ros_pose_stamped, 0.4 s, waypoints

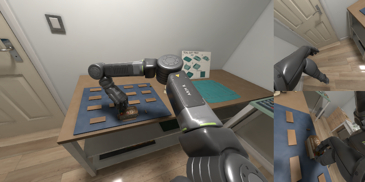R 463 -226 75, 0 0 -100, -89 -45 0, 13, tips 15 32 124, 24 60 125, 6 60 125, -10 40 66, -21 39 60. L 404 450 289, 0 0 -100, -100 0 0, 96, tips 15 12 123, 21 -106 124, 4 -106 125, -13 -107 122, -28 -104 102. Base. Head -38 30. Camera 152 -54 470, 59 -53 -61, -60 -79 11
right_pose: {position: {x: 0.4631, y: -0.2262, z: 0.0747}, orientation: {x: 0.852, y: -0.524, z: 0.000, w: 0.000}}
right_gripper: {position: 0.0125}
right_thumb: {thumb_x: 0.0151, thumb_y: 0.0324, thumb_z: 0.1244}
right_index: {index_x: 0.0237, index_y: 0.0603, index_z: 0.1253}
right_middle: {middle_x: 0.0062, middle_y: 0.0596, middle_z: 0.1254}
right_ring: {ring_x: -0.0098, ring_y: 0.0401, ring_z: 0.0659}
right_little: {little_x: -0.0210, little_y: 0.0389, little_z: 0.0597}
left_pose: {position: {x: 0.4044, y: 0.4500, z: 0.2886}, orientation: {x: 0.707, y: -0.707, z: 0.000, w: 0.001}}
left_gripper: {position: 0.0960}
left_thumb: {thumb_x: 0.0151, thumb_y: 0.0120, thumb_z: 0.1231}
left_index: {index_x: 0.0211, index_y: -0.1057, index_z: 0.1242}
left_middle: {middle_x: 0.0040, middle_y: -0.1062, middle_z: 0.1253}
left_ring: {ring_x: -0.0125, ring_y: -0.1069, ring_z: 0.1215}
left_little: {little_x: -0.0281, little_y: -0.1044, little_z: 0.1022}
base: {forward: 0.0000, left: 0.0000, turn_left: 0.000}
head: {pan: -0.658, tilt: 0.527}

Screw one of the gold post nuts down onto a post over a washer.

right_pose: {position: {x: 0.4636, y: -0.2262, z: 0.0743}, orientation: {x: 0.754, y: -0.657, z: 0.000, w: 0.001}}
right_gripper: {position: 0.0000}
right_thumb: {thumb_x: 0.0156, thumb_y: 0.0403, thumb_z: 0.1222}
right_index: {index_x: 0.0227, index_y: 0.0562, index_z: 0.1236}
right_middle: {middle_x: 0.0062, middle_y: 0.0569, middle_z: 0.1233}
right_ring: {ring_x: -0.0098, ring_y: 0.0400, ring_z: 0.0612}
right_little: {little_x: -0.0201, little_y: 0.0395, little_z: 0.0554}
left_pose: {position: {x: 0.4047, y: 0.4501, z: 0.2885}, orientation: {x: 0.707, y: -0.707, z: 0.000, w: 0.002}}
